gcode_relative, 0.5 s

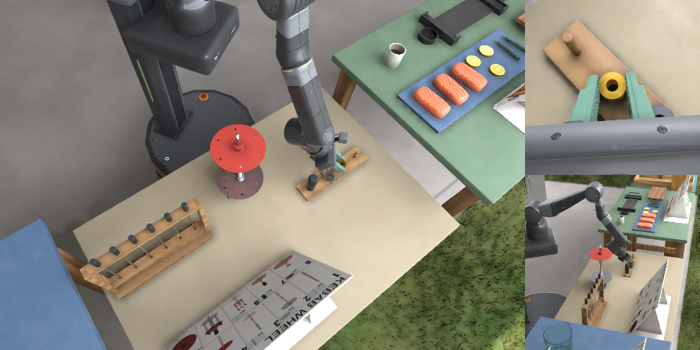R 659 -217 28, 63 21 -74, 31 -95 0, 27. Base. Camera 587 -812 1000, -13 43 -89, 93 36 3

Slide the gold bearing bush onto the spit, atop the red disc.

G91 G1 X-9.8 Y-6.7 Z64.6 A0.1 B0.1 C-0.8 S0.0
